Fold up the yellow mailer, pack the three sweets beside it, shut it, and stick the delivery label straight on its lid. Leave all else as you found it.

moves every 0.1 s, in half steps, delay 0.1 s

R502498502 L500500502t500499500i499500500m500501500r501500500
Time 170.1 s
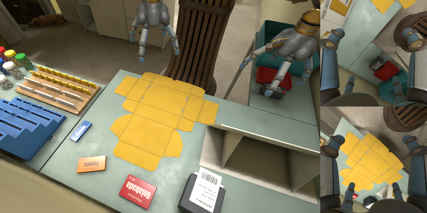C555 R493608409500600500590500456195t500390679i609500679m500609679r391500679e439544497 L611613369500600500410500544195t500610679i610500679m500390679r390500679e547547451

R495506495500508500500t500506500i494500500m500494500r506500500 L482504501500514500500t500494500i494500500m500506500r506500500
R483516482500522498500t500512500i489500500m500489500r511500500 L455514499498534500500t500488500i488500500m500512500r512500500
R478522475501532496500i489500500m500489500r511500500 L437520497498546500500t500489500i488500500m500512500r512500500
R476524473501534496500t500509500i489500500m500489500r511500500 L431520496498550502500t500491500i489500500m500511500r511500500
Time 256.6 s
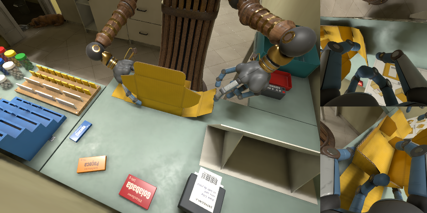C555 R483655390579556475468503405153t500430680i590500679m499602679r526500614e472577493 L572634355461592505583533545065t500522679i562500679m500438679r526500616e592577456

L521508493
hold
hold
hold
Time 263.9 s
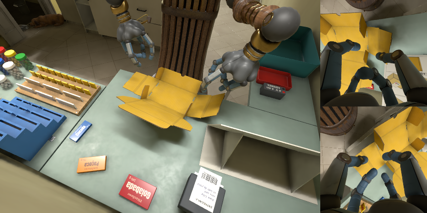C555 R477632416533590472476479405063t500465679i546500680m500547681r499500657e484576535 L558623358472596507593524529065t500524679i561500679m500439679r526500615e589577455

Ri492500498m500491498r489500508 Li494500502m500506502r495500512
Ri495500499m500494499r488500508 Li492500501m500508501r494500512
Rr488500507 Li491500500m500509500r494500511
Rr487500507 Li490500499m500510499r493500511
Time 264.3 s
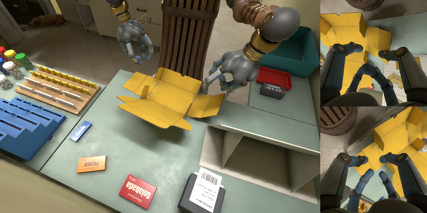C555 R477632416533590472476479405052t500465679i536500679m500537679r486500667e484576535 L558623358472596507593524529065t500532679i552500681m500448681r520500630e589577455

Rr487500506 Li490500499m500511499r493500511
Rr489500505 Li490500499m500511499r492500511
Rr492500504 Li490500498m500510498r492500510
Rr495500504 Li491500498m500508498r491500510
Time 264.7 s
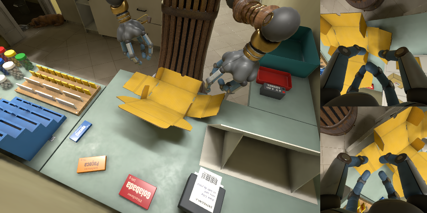C555 R477632416533590472476479405050t500465679i535500679m500535679r472500675e484576535 L558623358472596507593524529053t500532679i541500680m500460681r512500643e589577455

Rr496500503 Li494500499r491500510
Lr490500510
R503498497501498502500t500499500 L499498503t500499500i498500500m500502500r464500527
R529496472504486511500r499500500 L487500500497500499500t500497499i496500498m500504498r470500522
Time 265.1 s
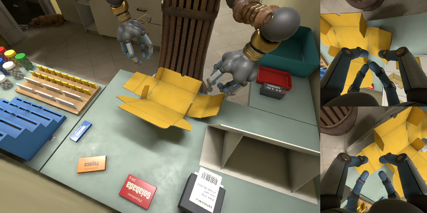C555 R477632416533590472476479405050t500465679i535500679m500535679r466500679e484576535 L558623358472596507593524529045t500532679i533500679m500467679r502500655e589577455

R555492442507472523500 L473502496496500495500t500499500i499500500m500502500r473500517
R569490427509466529500 L466502492498500494500r489500505
R571490427511464528500 L465502490496500495500m500499501
R572492429511464528500 L468506493496500495500
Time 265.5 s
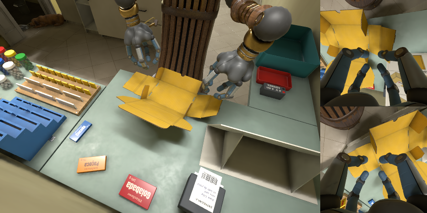C555 R487632406524595481496482402051t500464679i535500679m500535679r465500679e481578521 L554624357475597506593522529041t500530678i531500679m500469678r471500678e588576454

R570496431509466529500 L468508498496500495500
R567518441508472525500 L468508500496500495500
R559544449508480518500 L470510499496500495500
R547568464507490510500 L470512497496500495500
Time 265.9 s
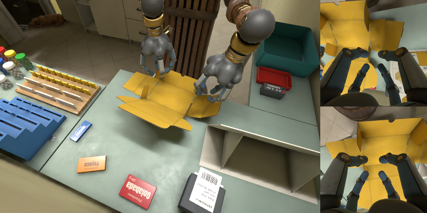C555 R501633391507600493523492403051t500464679i535500679m500535679r465500679e481578498 L547626355479598503594519528042t500531679i531500679m500469679r470500679e586576453

R534582476506496504500 L469514495
R520590489503500503500 L470514497499500496500e480496492
R510588497 L470514497498500494500
R504570501 L468514500496500495500
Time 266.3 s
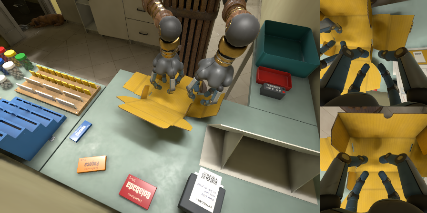C555 R509650384500600499528499404051t500464679i535500679m500535679r465500679e483576486 L541629354482598502595516528042t500531679i531500679m500469679r469500679e583576452

R501546502 L470514499496498495500
R499530504 L472516498496500495500
R497522505 L474514498496500495500
R499518504i501500500 L483508499
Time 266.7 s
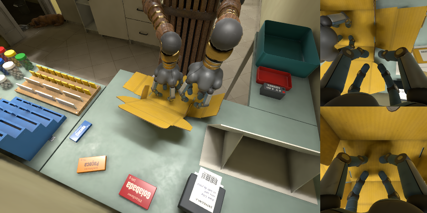C555 R510661384500600499528499404051t500465678i535500679m500535679r465500679e484576485 L534633353487599500595513528042t500531679i531500679m500469679r469500679e580575450

Rt500500501
Rt500499501i499500500m500499500
Rt500503499i495500498m500494498r505500498
Rt500505498i491500497m500490496r509500497
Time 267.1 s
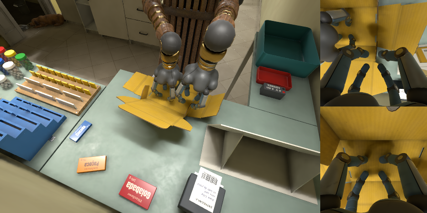C555 R510661384500600499528499404051t500464678i535500678m500535679r465500678e484575484 L532634353488599499595512528042t500531679i531500679m500469679r469500679e579575450

hold
Rt500505498i493500497m500493497r507500497
Rt500504500 L498500501
Ri498500499m500499500r501500499
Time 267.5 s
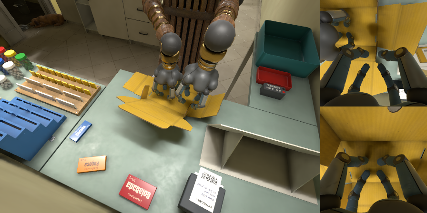C555 R510662385500600500528500404039t500467676i526500675m500526675r473500676e484575484 L532634353488599499595512528042t500531679i531500679m500469679r469500679e579575450

Rt500501501i500501500 L500498500
Rt500496503i511500504m500511504r490500504
Rt500495504
Rt500494504i509500504 L501514497t500496500i495500500m500505500r504500500
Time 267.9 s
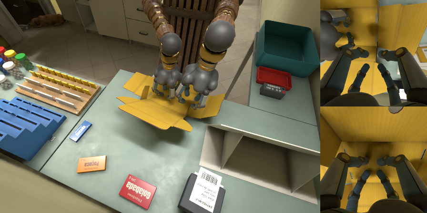C555 R510662384500600500528500404040t500468676i529500676m500528676r471499676e484575484 L532634353488599499595512528042t500531679i531500679m500469679r469500679e579575450

Rt500495504i505500503m500507503r495501503 L503538491500502500500
Rt500495503i504500502r496501502 L505550488t500495500i494500500r504500500
Rt500495504i505501502m500505502r496501502 L501546491t500495500i494500500m500505500r505500500
Rt500494503r496501502 L499532498t500496500i494500500m500505500
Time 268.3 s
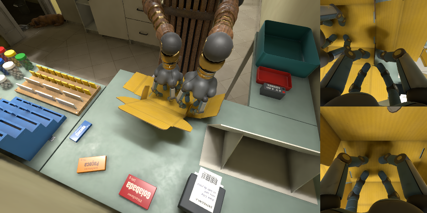C555 R510661384500600500528500404048t500466678i533499678m500534678r467499678e484575484 L533642351488599500596512527033t500526679i526500679m500474679r473500679e579574448

Ri505501502m500505502r495501502 Lt500495500i494500500m500505500r505500500
Rt500494503 L501502502t500495500i494500500m500505500r505500500
Rt500494503 Li494500499m500505500r505500500
R498518507 L498498501t500495500i494500499m500505500r505500500
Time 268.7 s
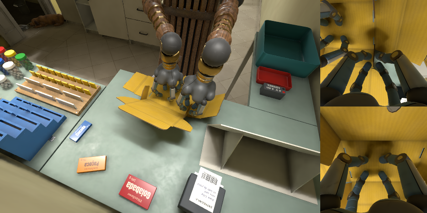C555 R510661384500600500528500404050t500466679i535500679m500535679r466500679e484575484 L533645350488599499595512527022t500520679i520500679m500479679r478500679e579574448

Rt500493503 L495498504t500495500i494500500m500506500r505500500
Ri504501502 L495498504t500495500i495500500m500506500r505500500
L497500503t500495500i495500500m500506500r506500500
Rr495501502 L503500510497500503500t500499500m500506500r506500500
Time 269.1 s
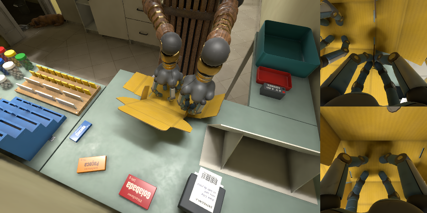C555 R510661384500600500528500404050t500466679i535500679m500535679r465500679e484575484 L532645351488599499595512527010t500515679i514500679m500485680r484500679e579574448

Rt500492503r495501501 L509502522491500505500t500501499i499500499m500502499r506500499
L520508536485498507500t500498499i496501498m500505497r503500498
Ri505502501 L525516545480498511500t500494497i491501495m499508495r506499496
L525520545479500513500t500493497i490501495m499509495r506499495
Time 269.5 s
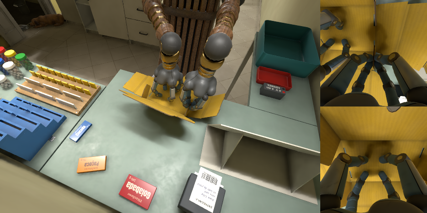C555 R510661384500600499528499404050t500466679i535499679m500536679r464500679e484575484 L534646355484598491595518527008t500515679i513499679m501487680r487501679e584577456

Rt500492503 L521524539481500512500r506499496
Rm500503501r498500501 L516522531486500509500
Rt500491503 L511518522489500506500t500495498
L506512513493498504500r505499498
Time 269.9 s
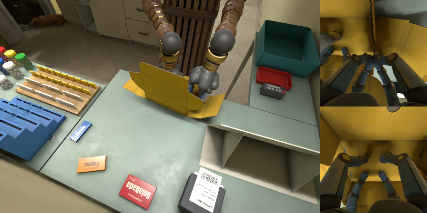C555 R510661384500600499528499404050t500466679i536500679m500536679r463500679e484575484 L538651362476595479593529524006t500513678i512499679m501487679r488501678e595579472

Ri503501502m500502501
Ri502501502r499501502 L501502504500500500500
hold
Rr499501501
R498496507r499501501
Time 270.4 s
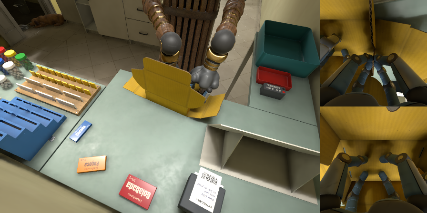C555 R510661383500600499528499404052t500465679i536500679m500536679r464499679e484575484 L538652363475594476592531524006t500513679i512499679m501487679r488501678e597579475

R498456507i501502501
R499416503t500497501i499500500m500499500r501500500 Li491503495
R498396501t500505498i498499499m500498499r502500499
R490400509499504496500t500507498
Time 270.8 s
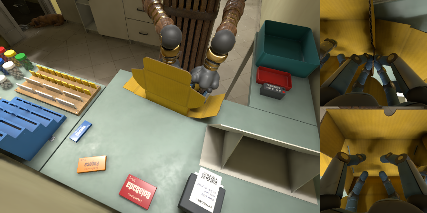C555 R510652384500600498528498404060t500457682i538501680m500537680r463500680e483576486 L538652363475594477592531524006t500513679i512499679m501487679r488501678e597579475

R474408523494512489500t500506498i498499499
R452426541492522482500t500503499
R434448555488530476500
R421468563489536472500
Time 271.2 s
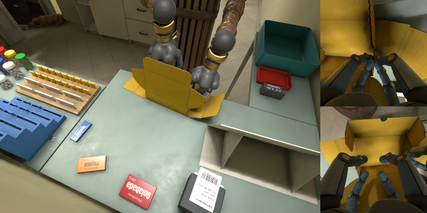C555 R505632388507600494519492402052t500464679i536500679m500535679r464500679e482578494 L539652363475594477592531524006t500513679i512499679m501487679r488501678e597579475

R416482567492542467500
R416496560497546465500
R417510550505548463500 Lt501495497i491503495r504498498
R420518540511548463500
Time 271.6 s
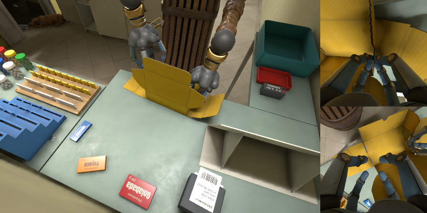C555 R489628400526595482487486402052t500464679i535500679m500535679r464500679e480579515 L538652363475594476592531524006t500513679i512499679m501487679r488501678e597579475

R425524535515546462500
R445520526514534470500
R475510514506516486500
R496502506501504497500
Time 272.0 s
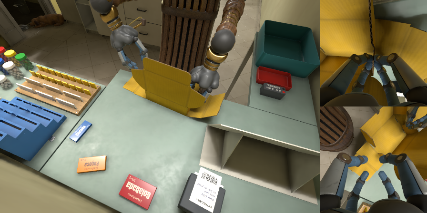C555 R474632407545587479454502411052t500464679i535500679m500535679r464500679e481579519 L538651363475594477592530524006t500513679i512499679m501487679r488501678e597579475

hold
R503498501
Rt500487500i506500499m500507500r506500501
Rt500477505i515500504m500515504r514500495
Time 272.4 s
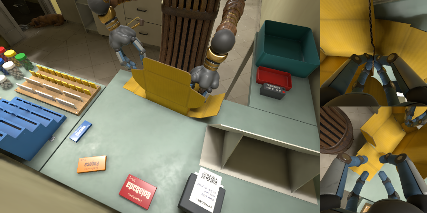C555 R473632408546586479453504412052t500464679i535500679m500535679r464500679e481579519 L538651363475594476592530524006t500513679i512499679m501487679r488501678e597579475

Rt500477504r514500494
Rt500477502i515500503m500515503r514500494
Rt500477500i512500501m500515502r513500493
Rt500477500i511500501m500515502r513500493 Lt501495497i491504495r503497499
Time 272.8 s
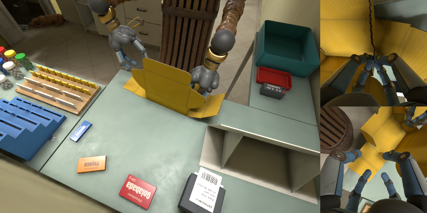C555 R473632408546587479453504412091t500439683i550500683m500550683r478500674e481579519 L538651363475594476592530524006t500513679i512499679m501487679r488501678e597579475

Rt500477498i512500500m500515501r512500492
Rt500477496i511500500m500515501r512500492
Rt500477495i510500499m500515500r511500491
Rt500477493i510500499m500515499r511500491
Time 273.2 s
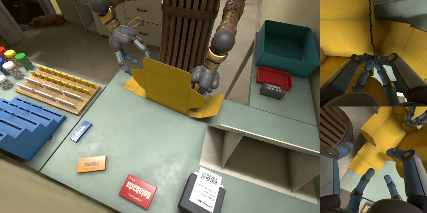C555 R473632408546587479453504412138t500410681i563500683m500568684r493500666e481579519 L538651363475594476592530524006t500513678i512499679m501487679r488501678e597579475

Rt500482494i510500499m500515499r511500491
Rt500486495i511500498m500515498r510500490
Rt500491497i511500498m500514497r510500489
R502508499499500498500t500493498i510500498m500512497r509500490
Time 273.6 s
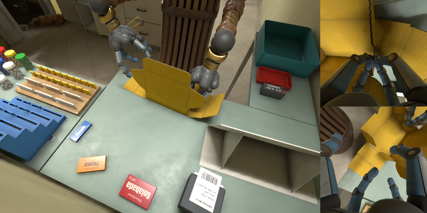C555 R473632408546587479453504412181t500385674i575500682m500586684r506500655e481579519 L538651363475594476592530524006t500513678i512499679m501487679r488501678e597579475

R503522497497500497500t500494498i511500498m500511497r509500489
R503530497494502494500t500494498m500509497r508500489
R505534496494502494500t500494498i506500499r508500489
R507534496494500494500t500494497r507500488
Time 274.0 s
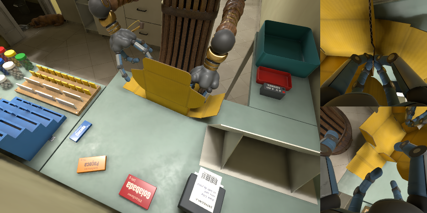C555 R474636407548585477452503412195t500377672i587500680m500599680r517500642e481579519 L538652363475594476592530524006t500513678i512499679m501487679r488501678e597579475

R508532493493500492500t500493497r507500489
R508532493493500492500t500493496r506500488
R513530494493500492500t500494497r504500490
R515528493491502492500r502500492
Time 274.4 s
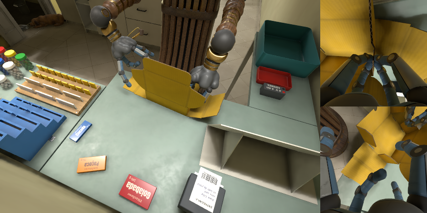C555 R476644405553581473453502412195t500368668i589500679m500602679r525500629e481579519 L538652363475594476592530524006t500513678i512499679m501487679r488501678e597579475

R518526490491502492500t500498499r501500494
R520526489491500490500r500500494
R522524489489500491500r500500495
R524522488489500491500r499500495
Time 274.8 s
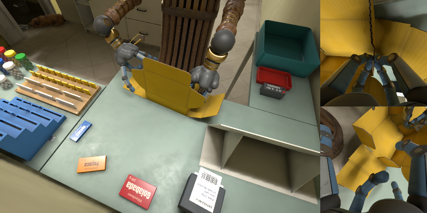C555 R479650403558575469453500412195t500364666i590500679m500602679r527500620e481579518 L538652363475594476592530524006t500513678i512499679m501487679r488501678e597579475

R524520488491500490500r499500495
R529518486488500489500
R543518482487500485500
R549512482486500483500
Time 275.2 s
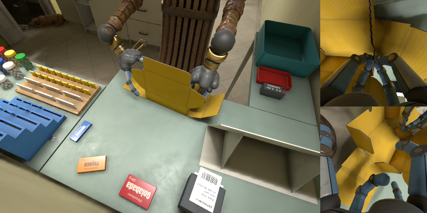C555 R485654399564568463453496412195t500364666i590500679m500602679r526500614e481579517 L538652363475594476592530524006t500513678i512499679m501487679r488501678e597579475

R544506488489500485500
R536502495493500490500
R525500498496500493500
R515498500
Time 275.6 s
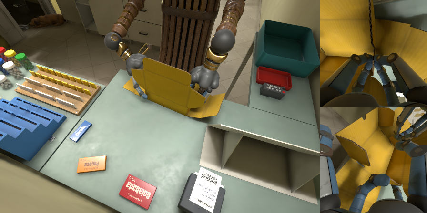C555 R495656396570558458452495412195t500364666i590500679m500602679r526500613e481579516 L538652363475594476592530524006t500513678i512499679m501487679r488501678e597579475

hold
hold
hold
Rt500520511
Rt500518510
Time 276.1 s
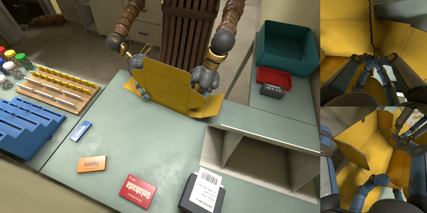C555 R496656396571556458452495412195t500364666i590500679m500602679r526500613e481579516 L538652363475594476592530524006t500513678i512499679m501487679r488501678e597579475

Rt500520510
Rt500522508
R502500499t500522507
Rt500521505
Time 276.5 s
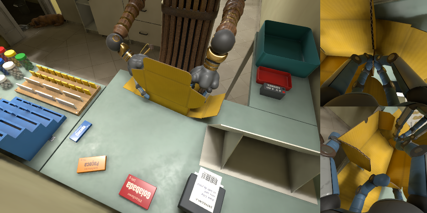C555 R496656396571556458453495412195t500385677i590500679m500602679r526500613e481579516 L538652363475594476592530524006t500513678i512499679m501488679r488501679e597579475

Rt500516502
Rt500511500m500499501
Rt500506497m500498501
Rt500503496m500496502
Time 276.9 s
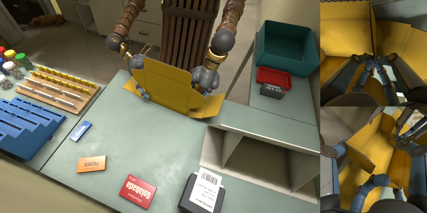C555 R497656396571556458453495412178t500406681i590500679m500604678r526500613e481579516 L538652363475594476592530524006t500513678i512499679m501488679r488501679e597579475

Rt500503496m500494502
Rt500508497m500493502
hold
R503496501507498496500
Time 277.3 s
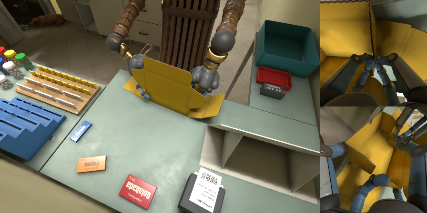C555 R497656396571556458452494412173t500410676i590500679m500602679r526500613e481579516 L538652363475594476592530524006t500513678i512499679m501488679r488501679e597579475

R502492499514498491500t500505504m500500499
R502494499513498494500t500510505
R502498499507498496500t500510505m499500499
Rt500511505
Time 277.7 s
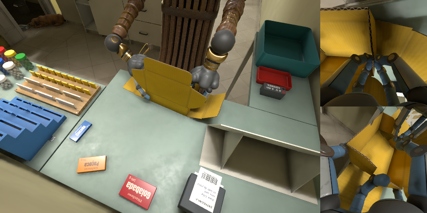C555 R497655396574556462453502412169t500415678i590500679m501603678r526500613e480579514 L538652363475594476592530524006t500513678i512499679m501488679r488501679e597579475

Rt500504503m498497501
Rt500496501m498495502
Rt500519497m497494503
Rt500519497m498493503
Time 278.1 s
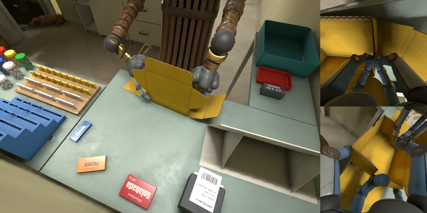C555 R497655396575556463454504411164t500419682i590500679m500603678r526500613e479579513 L538652363475594476592530524006t500513678i512499679m500488679r488501679e597579475

Rt500521497m499493503
Rt500518495m500491503
Rt500517494m501488503
Rt500515494
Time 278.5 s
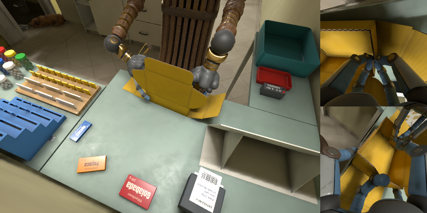C555 R497655395574556463453503412152t500433679i590500679m499605679r526500613e479579513 L538652363475594476592530524006t500513678i512499679m500488679r488501679e597579475

hold
hold
hold
Lt501495498i490504495m499507497r504496498
Lt501495498
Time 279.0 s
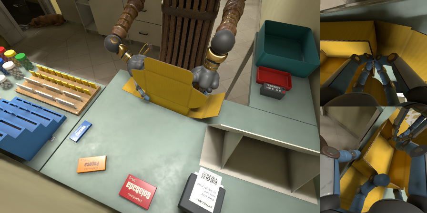C555 R497655395574556462452504412146t500440675i590500679m500606678r526500613e480579513 L538652363475594476592530524006t500513679i512499679m501488679r488501679e597579475

Lt501494497i490504494
hold
R496500499500496500500 L497498503500498500500
R484500495500492500500 L491500505500494500500
R473500488500486500500 L483500505500488500500
R463500482500482500500 L479500507500484500500
